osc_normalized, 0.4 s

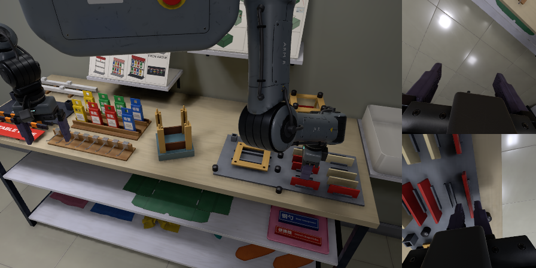R 92 -472 859, 0 0 -100, -91 40 0, 20. L 150 320 1050, 0 0 -100, 0 -100 0, 94. Base. Camera -544 -45 1555, 79 -9 -61, -12 -99 -1

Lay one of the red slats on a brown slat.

[-0.001, 0.003, -0.190, 0.000, 0.000, 0.000, 0.58, 0.000, 0.000, 0.000, 0.000, 0.000, 0.000, -1.00, 0.000, 0.000, 0.000]
